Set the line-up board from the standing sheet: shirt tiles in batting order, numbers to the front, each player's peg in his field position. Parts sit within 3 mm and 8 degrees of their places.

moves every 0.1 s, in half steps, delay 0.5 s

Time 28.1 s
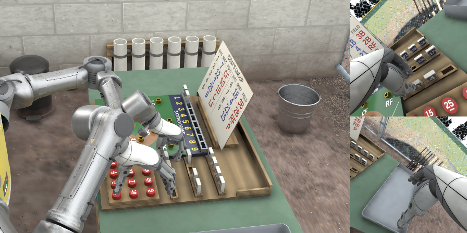C535 R490716476500600500598500518104t509490633i525612635m507613635r489613631e440704399 L509778579500600500402500482022t515469635i525431636m507431635r489457571e440742652

L496498503
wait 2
L498526502
L499552504t501497499i500503499m500501500
L499550504t501494500i500506500m500505500
L498532502
L496516501t501496500i500505500m500505500
Lt501495500i500506500m500505500
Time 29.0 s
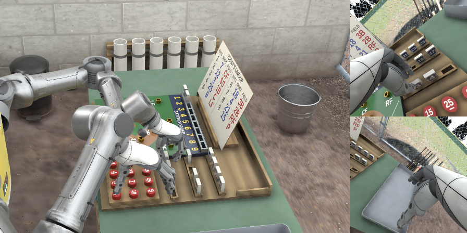C535 R490716476500600500598500518104t509490633i525612635m507613635r489613631e440704399 L509778579500600500402500482022t515469635i525431636m507431635r489457571e440743652

L498500500t500499500i500506500m500505500
Lt500498499i500502499m500501500
Lt501490497i499505498m500503498r500499499
Lt502481493i498507496m500506496r500500497
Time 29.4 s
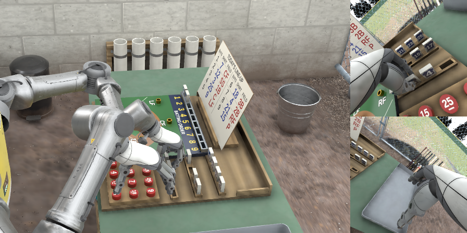C535 R491716476500600500598500518104t509490633i525612635m507613635r489613631e440704399 L509788580500600500402500482012t516464635i525436636m507435635r489457571e439748652

L498496500t503476491i498511495m499509495r500500497
L498482500t502478492r500500497
L498464502t502479493i497512496r500500497
L497442505t502479492m500509496r500500497
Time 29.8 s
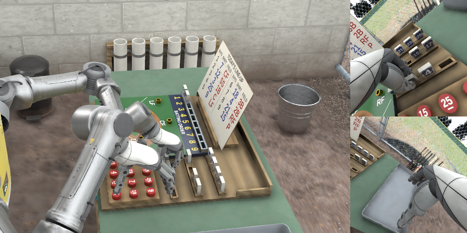C535 R490716476500600500598500518104t509490633i525612635m507613635r489613631e440704399 L509788580500600500402500482009t516464635i526439636m507438636r489457571e439748652

L498426510t502479492r500500497e503452506
L503428536502500498500t502479492r500499497
L510442567501500496500t502479492r500499497
L516468593501500496500t502479492r500499497
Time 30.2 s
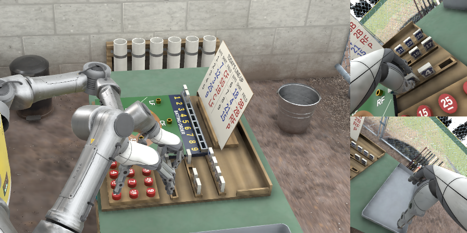C535 R490716476500600500598500518104t509490633i525612635m507613635r489613631e440704399 L509786580500600500402500482007t517462634i526439635m506438635r489456568e439747652

L518488603503500495500t502479492r500499498
L518500606503500495500t502479492
L518498605503500495500t502480492r500498499e450490542
L516500605503500495500t502480492
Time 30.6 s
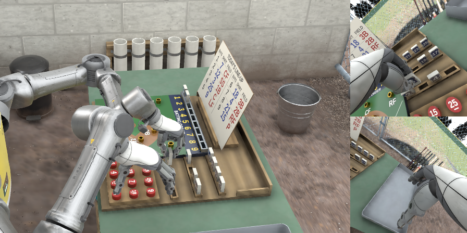C535 R490716476500600500598500518104t509490633i525612635m507613635r489613631e440704399 L510773585501600501402501482007t517461634i525439636m507438635r489456564e436738657

L516498605503500495500t502480492
L518500605503498495500t501480492
L518500605503498495500t501480493
L518498605503500493500t501480493
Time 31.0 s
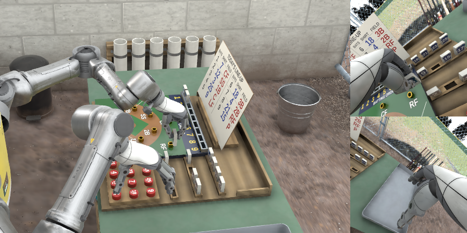C535 R490716476500600500598500518104t509490633i525612635m507613635r489613631e440704399 L514770606504600503402504483007t517461634i525439636m507438635r489455561e425736667

L518498605503500493500t501480493
L518500605503500495500t501479492e476490514
L518500603503500495500t501479492
L517498599505500493500t501479492
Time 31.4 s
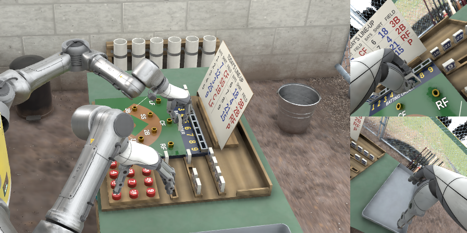C535 R490716476500600500598500518104t509490633i525612635m507613635r489613631e440704399 L518770628506600505402507482007t517461634i525439636m507438635r489453560e416735673

L514500595t501479492
L513502583503498495500t501479492
L510504569503500493500t501479492
L507514549505500493500t501479492
